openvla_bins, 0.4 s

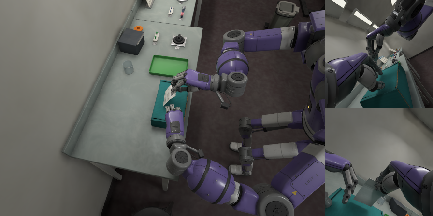R 51 -77 716, -69 22 69, -70 -47 -54, 0, tips 15 42 124, 22 52 126, 4 54 125, -12 47 121. L 51 27 744, -4 -22 98, 6 97 22, 20, tips 15 -27 125, 22 -62 126, 3 -62 126, -13 -62 122. Base. Camera 765, -1 -49 -87

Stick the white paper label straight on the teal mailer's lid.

110 116 121 128 127 126 0 128 128 128 128 128 128 128 128 128 128 128 128 80 124 104 128 128 128 36 128 123 127 128 129 128 129 129 127 128 128 128 128 128 128
